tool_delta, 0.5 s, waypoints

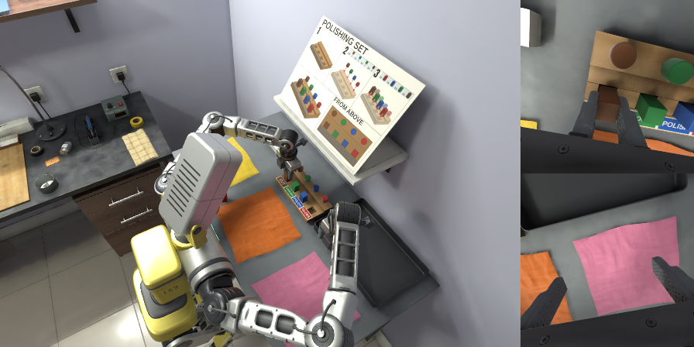R 217 913 432, 0 100 0, 48 0 -88, 110. L 111 1044 839, 6 100 3, 48 0 -88, 23. Base. Camera 1881, 0 78 63, 100 1 0

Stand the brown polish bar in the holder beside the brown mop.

R500500500 L499500511500500500497 B500500500
